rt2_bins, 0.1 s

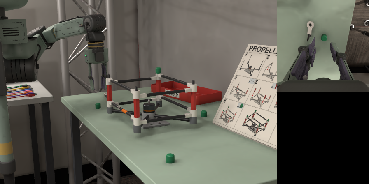R 517 -51 99, 1 0 -100, -97 22 -1, 36. Base. Camera -239 -1395 389, 57 80 -21, 81 -58 -3

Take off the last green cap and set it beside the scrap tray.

0 136 118 141 128 128 128 177 128 128 128
